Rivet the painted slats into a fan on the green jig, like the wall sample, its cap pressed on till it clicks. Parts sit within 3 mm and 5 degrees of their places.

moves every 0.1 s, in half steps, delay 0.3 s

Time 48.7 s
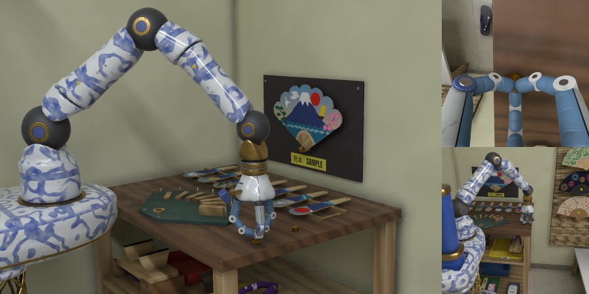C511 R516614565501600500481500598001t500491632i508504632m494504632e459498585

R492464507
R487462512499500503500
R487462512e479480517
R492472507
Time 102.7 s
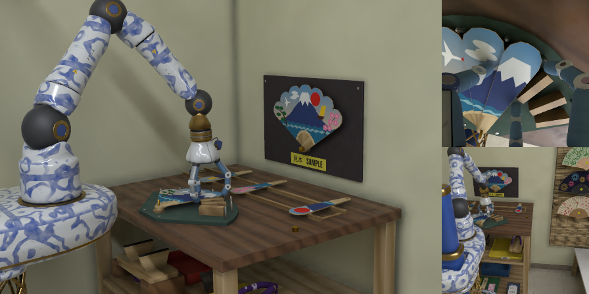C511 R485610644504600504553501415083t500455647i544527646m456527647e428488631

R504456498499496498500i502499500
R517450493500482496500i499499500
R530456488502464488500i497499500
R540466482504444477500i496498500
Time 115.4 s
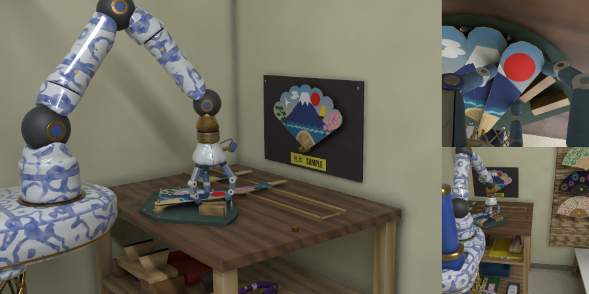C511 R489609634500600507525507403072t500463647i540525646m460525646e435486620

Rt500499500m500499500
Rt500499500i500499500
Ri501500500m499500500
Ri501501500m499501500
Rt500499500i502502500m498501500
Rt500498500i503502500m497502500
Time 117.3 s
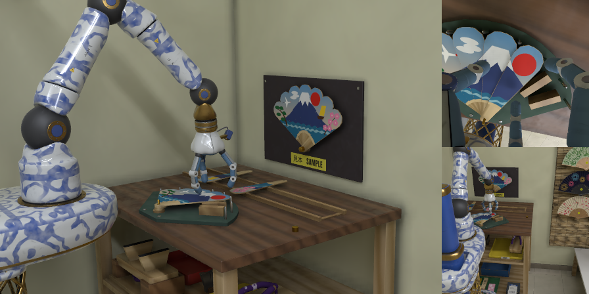C511 R489600638505599510540507409084t500452647i547526647m458525646e430482617

R493486557503428460500
R495486556499428461500
R494488559495426461500
R492492559490426461500
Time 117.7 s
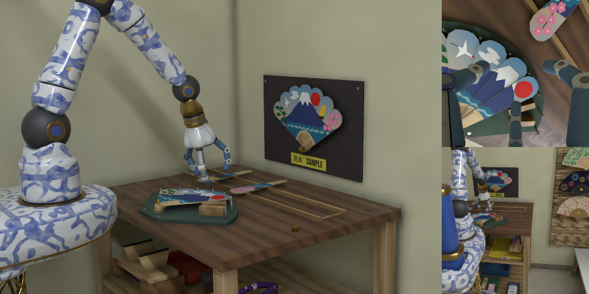C511 R488596650524595521582492443081t500452647i543525647m458525646e424478612

R493496561485426463500
R495498562481428469500
R496500564474428474500
R495504562471428477500
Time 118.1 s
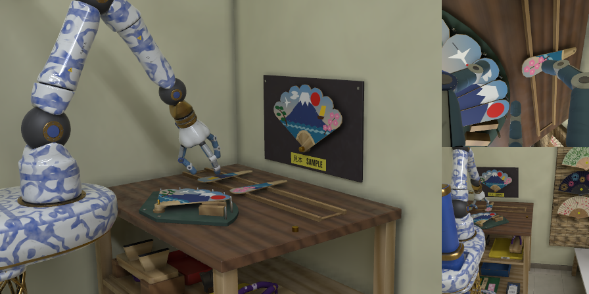C511 R487594663536587533593464494081t500452647i542524647m458525646e425477609

R495508562467428483500
R498510559465430488500
R498512559463428494500
R497514557462428498500
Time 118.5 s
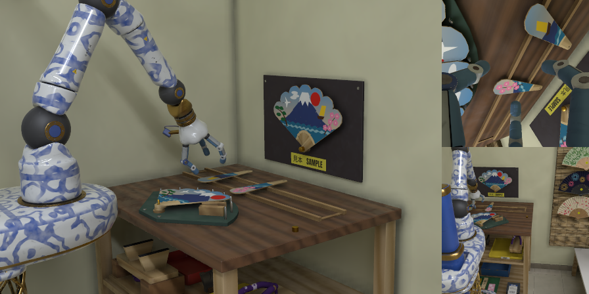C511 R486594677535586537571450550081t500452647i542524647m458525646e427480615

R499516556462428502500
R500518558463426504500
R497518557464426508500
R497518557468426511500
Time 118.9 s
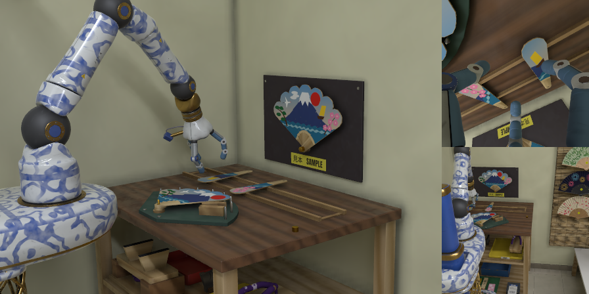C511 R485597690522594527529468590081t500452647i542524647m458525646e435487622

R498516553475430512500
R498514544482440509500
R500508526491464504500
R499502509498488501500
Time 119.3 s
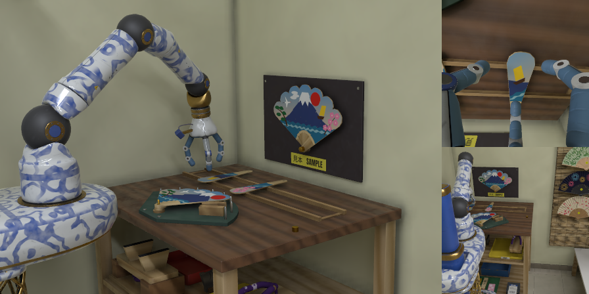C511 R484600702506600508476494597081t500452647i542524647m458525646e446502633

hold
hold
R510520504499498498500t500502500i498499500m502498500
R519540510t500503500i496498500m504497500
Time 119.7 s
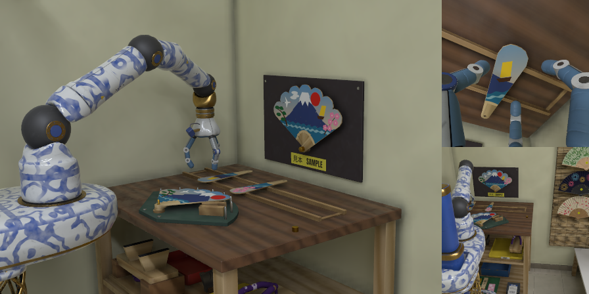C511 R484603708500600500449500586081t500452647i542524647m458525646e449513640

R518542512499498498500t500502500i498499500m501499500
R514534507t500503499i496498499m503498500
R507528501t500500499i500500499m499500500
R503522501t500499500i501500500
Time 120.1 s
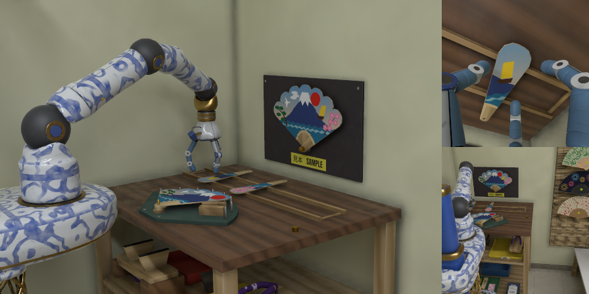C511 R486607709500600499448501586077t500454647i541524647m460523646e450517642

R500512500
hold
hold
hold
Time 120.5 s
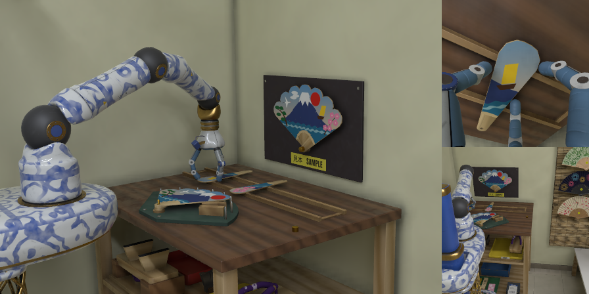C511 R488613710501600499448501585075t500455646i539523646m461523646e451522644

Rt500505500
hold
Rt500505500
Rt500504500
Rt500504500
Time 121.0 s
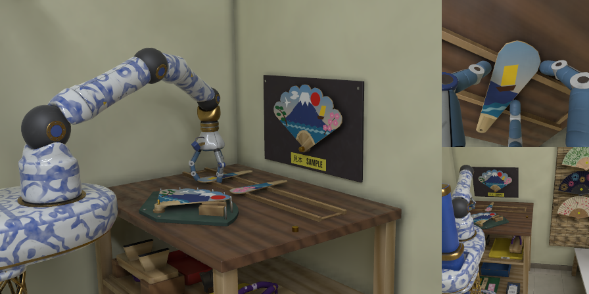C511 R488614710501600499448501585076t500455647i540523647m460523646e451522644

Rt500505500
Rt500505500
Rt500505499
Rt500505499
hold
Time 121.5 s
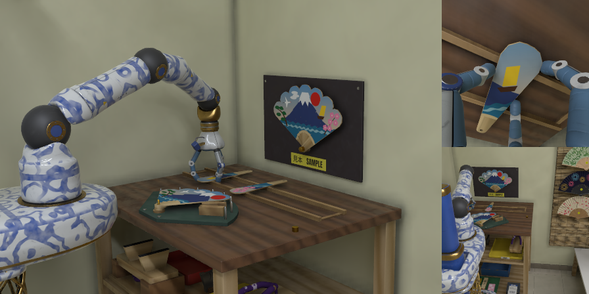C511 R488614710501600499448501585072t500461647i540524647m460523646e451522644

hold
R499488498t500504499
R498476496
R494464485
R492456475
R490454470
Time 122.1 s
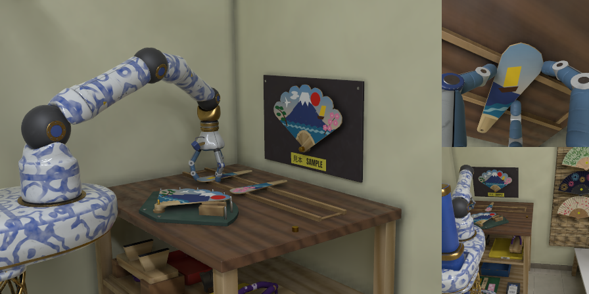C511 R488613710501600499448501585072t500463647i540525647m460524646e451521643

R488460470
R492476481
hold
hold
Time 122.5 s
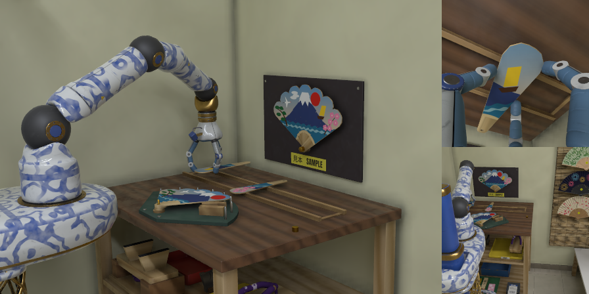C511 R486604705501600500448501585072t500463647i541525647m460524646e450512639

hold
R504496477500528500500
R509492453500556500500
R511488437502574499500
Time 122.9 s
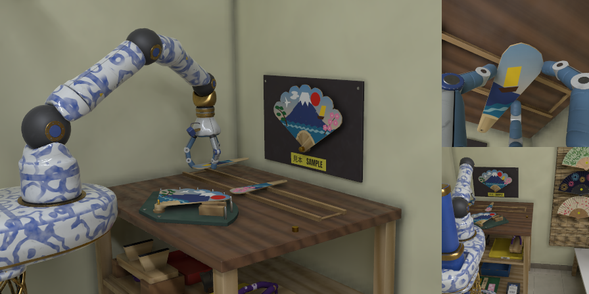C511 R485601703501600499448501585072t500463647i541525647m460524646e449509637

R514488434502582499500
R513490432500586500500
R513490430500586500500
R513490430500586500500
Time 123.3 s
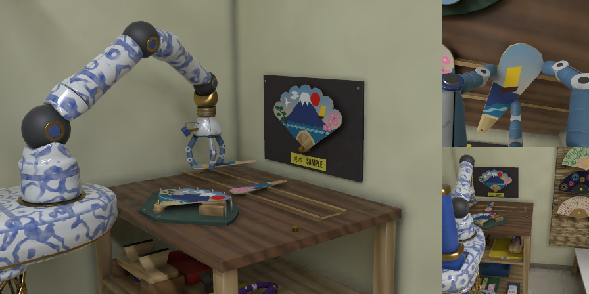C511 R487600694501600500480501598072t500463647i541525647m460524646e447503632

R513492430502584499500
R513494432501584497500
R511496433500584500500
R511496431500584500500
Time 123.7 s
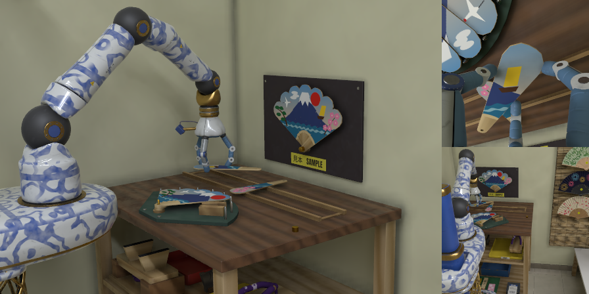C511 R489598679501600500544499590072t500463647i541525647m460524646e443495626

R514498429500584500500
R513498432502584499500
R513500432502586499500
R511500431502584499500
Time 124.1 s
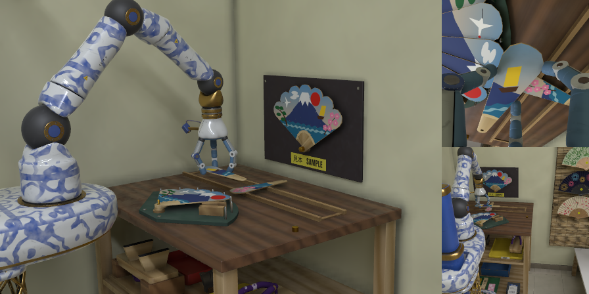C511 R492597664502600500589498545072t500463647i541525647m460524646e439489622

R513502430500584500500
R513504432500584500500
R511506431502586499500
R511506433502584499500
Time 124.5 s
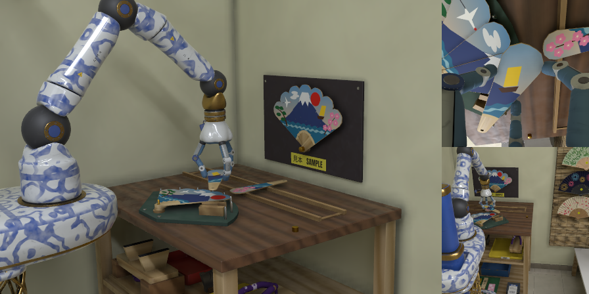C511 R494597649502600501598498482072t500463647i541525647m460524646e436486618

R511506433502584499500
R513508432502584499500
R513508432502584499500
R511510437500576500500
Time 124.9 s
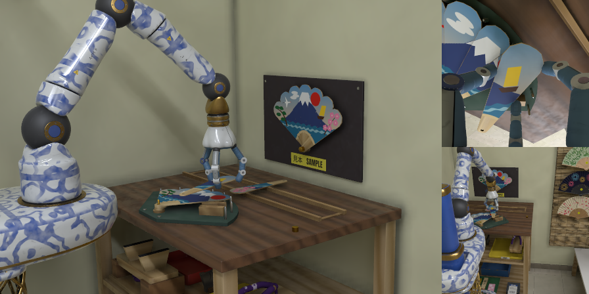C511 R497598634503600501568499427072t500463647i541525647m460524646e436485616

R507508449500562500500
R505504470500536500500
R503500490500512500500
hold
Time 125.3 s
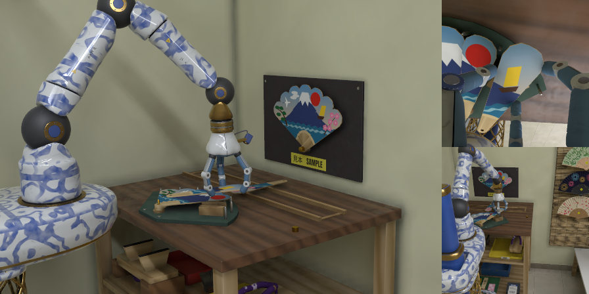C511 R500601620503600501513501401072t500463647i541525647m460524646e437485615

hold
R490500506
R482502514
R477504518
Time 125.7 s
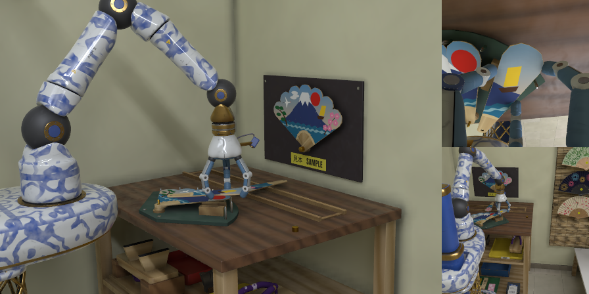C511 R500601616503600501497501400072t500463647i541525647m460524646e438486615

R479504517501500497500
R479504517
R480502519
R479504517
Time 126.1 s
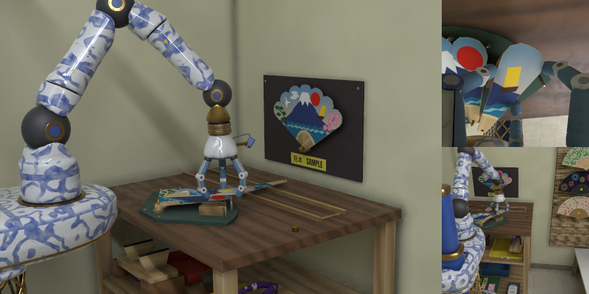C511 R497602619503600501497501400072t500463647i541525647m460524646e436485616

R481504516502498499500
R487506510
R495508504
R498510501
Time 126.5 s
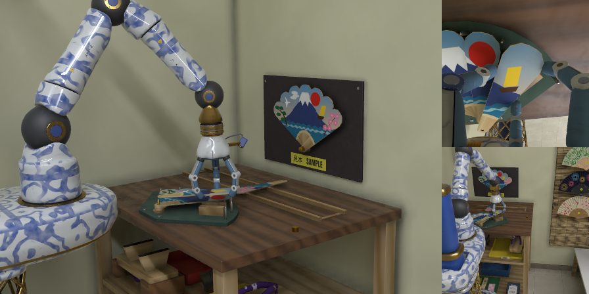C511 R493603622504600501497501400072t500463647i541525647m460524646e433483617

R500510500
R500508500
R500508500
hold
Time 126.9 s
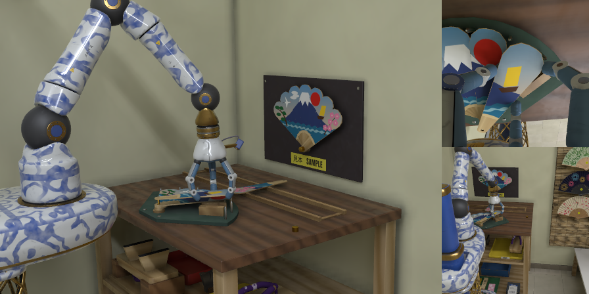C511 R491604624505600502498502400072t500463647i541525647m460524646e432483617

hold
hold
R500508500498502501500
R499514498499502503500
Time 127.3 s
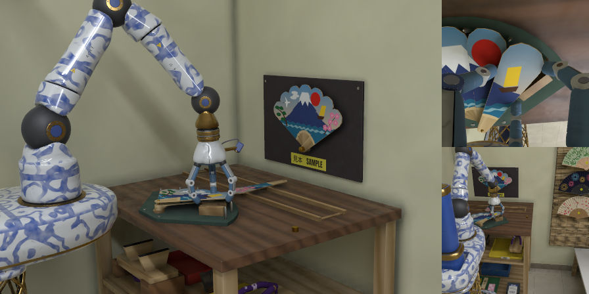C511 R491606624505600502498502400072t500463647i541525647m460524646e434484618

R499510498
hold
hold
hold
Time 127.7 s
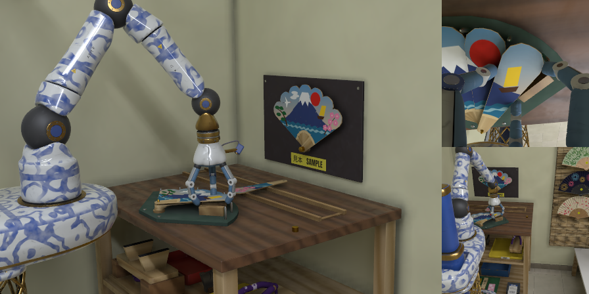C511 R491607624504600501497501400072t500463647i540525647m460525646e435485618

Rt500499500i500499500m500499500
Rt500499500i499500500m500500501
Ri501501500m499501500
Rt500499500i502501500m498501500
R500500500t500498500i503501500m497501500
Rt500497500i504502500m497501500
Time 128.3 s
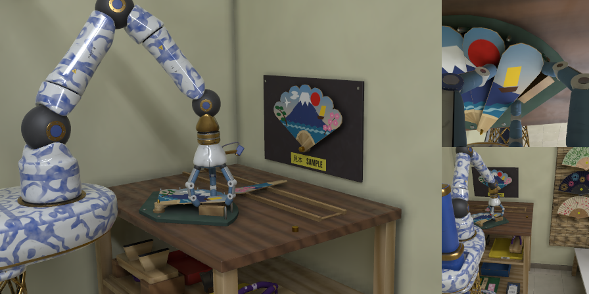C511 R491608624504600501497502400073t500462647i540526647m459525647e435485618

Rt500492500i506502500m497501500
Rt500492500i507501500m499500500
Ri508500500m501499500
Ri508500500m502498500
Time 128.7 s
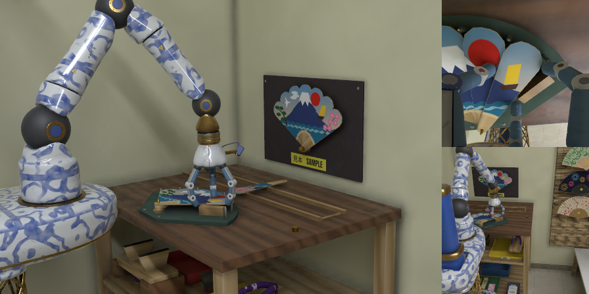C511 R491608624504600501497502400077t500460647i541527647m457526647e435485618

R503488501i508499500m502498500
R504466505500500500500i508499500
R505454511501486497500
R506458521501462491500i498499500
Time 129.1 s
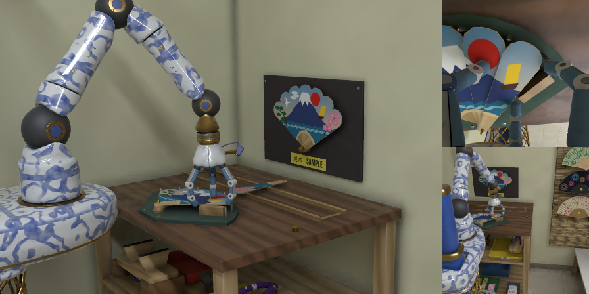C511 R490608624503600501497502400084t500452647i544528647m457525647e435485618

R508470529500440485500i494499500
R509480533500426478500i493498500
R510484535498418475500i494498500
R511486537498418473500i496498500
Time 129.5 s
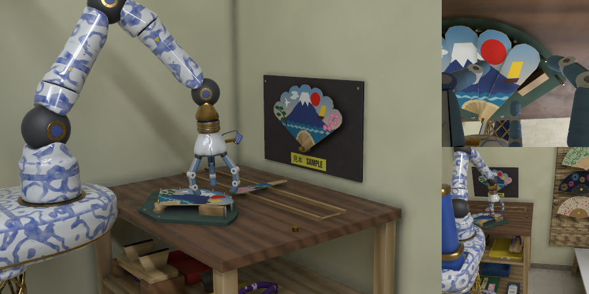C511 R492600626507600502510502401087t500452647i550527647m458524647e430482616

R511488537494418470500
R510488535492420469500
R511490537488420470500
R513492538483420474500
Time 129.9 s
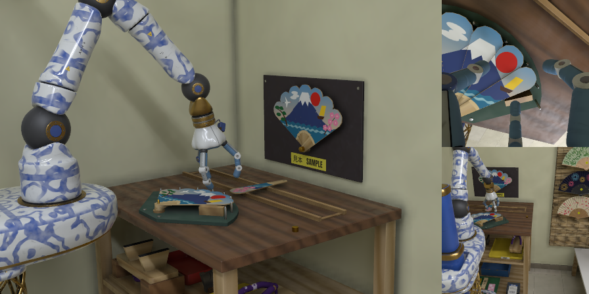C511 R494596634521597509563493423082t500452647i543525647m458524647e426478611

R512494540479420476500
R512498540478420477500
R514502540475420480500
R515504541472420485500
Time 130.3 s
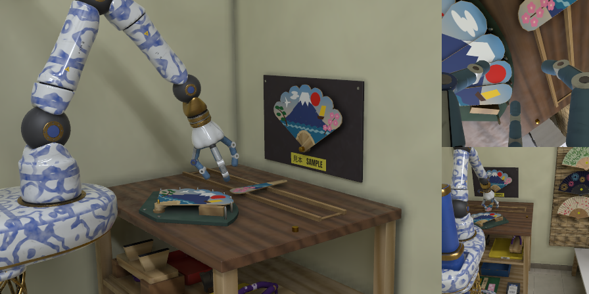C511 R497594642535592517592470474081t500452647i542524647m458524647e426477608

R515506541470420491500
R514508540467420494500
R515512537467422498500
R515514537468420502500
